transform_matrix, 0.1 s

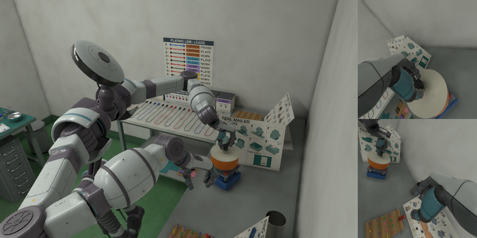R 546 -241 405, 0 0 -100, 87 50 0, 44, tips 21 26 153, 34 90 155, 9 91 155. L 628 227 266, 0 0 -100, -74 -67 0, 35, tips 22 -31 153, 34 -85 154, 9 -86 155. Base. Camera 648 -963 1127, -20 84 -51, 98 21 -3
right matrix: -0.497 0.867 0.003 0.546 0.867 0.497 0.000 -0.241 -0.001 0.003 -1.000 0.405; gripper: 0.044; thumb: 0.021 0.026 0.153; index: 0.034 0.090 0.155; middle: 0.009 0.091 0.155
left matrix: 0.674 -0.738 0.004 0.628 -0.738 -0.674 -0.003 0.227 0.005 -0.001 -1.000 0.266; gripper: 0.035; thumb: 0.022 -0.031 0.153; index: 0.034 -0.085 0.154; middle: 0.009 -0.086 0.155
base: 0.000 0.000 0.000

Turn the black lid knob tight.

right matrix: -0.497 0.868 0.003 0.546 0.868 0.497 0.001 -0.241 0.000 0.003 -1.000 0.404; gripper: 0.045; thumb: 0.021 0.025 0.153; index: 0.034 0.091 0.155
left matrix: 0.672 -0.740 0.001 0.629 -0.740 -0.672 0.000 0.226 0.001 0.000 -1.000 0.266; gripper: 0.034; thumb: 0.021 -0.032 0.153; index: 0.034 -0.085 0.155; middle: 0.009 -0.084 0.155
